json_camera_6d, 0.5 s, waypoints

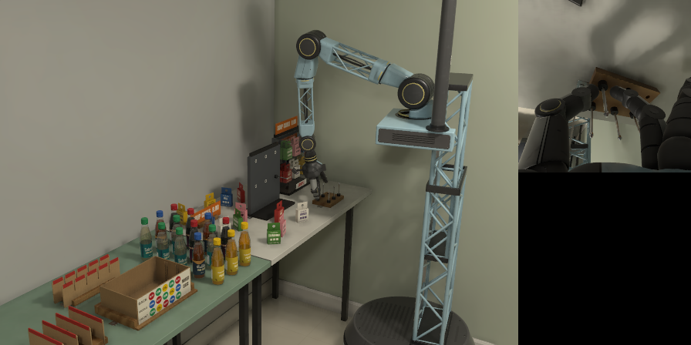R 287 105 3024, 21 91 37, 21 -41 89, 17, tips 0 -21 176, 30 122 159, 0 19 178, -30 123 158. Base. Camera 1901, 0 -95 -31
{"arm": {"position": [0.287, 0.105, 3.024], "rotation": [-0.956, 0.110, 0.271, 0.206, -0.406, 0.890], "gripper": 0.017, "thumb": [0.000, -0.021, 0.176], "index": [0.030, 0.122, 0.159], "middle": [0.000, 0.019, 0.178], "ring": [-0.030, 0.123, 0.158]}, "base": [0.000, 0.000, 0.000]}

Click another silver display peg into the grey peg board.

{"arm": {"position": [0.287, 0.105, 3.024], "rotation": [-0.957, 0.109, 0.270, 0.205, -0.406, 0.890], "gripper": 0.007, "thumb": [0.000, -0.016, 0.176], "index": [0.030, 0.125, 0.156], "middle": [0.000, 0.014, 0.178], "ring": [-0.030, 0.125, 0.157]}, "base": [0.000, 0.000, 0.000]}
